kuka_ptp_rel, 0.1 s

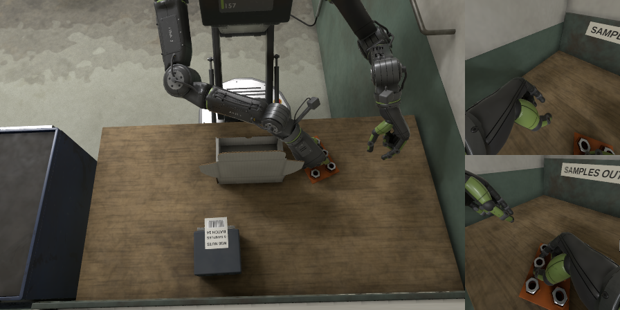R joints 63 -1 -74 69 53 -46 56, 510 222 871, -23 53 -82, 92 39 0, 12, tips 16 27 124, 16 63 125, 6 45 62, -10 43 56, -22 42 51. L joints 21 40 -3 114 23 -88 85, 534 361 931, 45 -37 -82, -53 -85 9, 15, tips 15 -25 124, 15 -68 126, 6 -43 74, -10 -40 66, -22 -39 59. Torso joints 395. Base. Camera 888 -31 1774, -39 -3 -92, 2 100 -4

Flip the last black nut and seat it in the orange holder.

R: PTP_REL {A1 0.40, A2 0.16, A3 0.28, A4 0.85, A5 -0.10, A6 -0.79, A7 0.57}
R: GRIP(16.0)
L: PTP_REL {A1 2.07, A2 -0.33, A3 -0.32, A4 -2.24, A5 5.18, A6 -1.15, A7 -3.16}
L: GRIP(10.7)
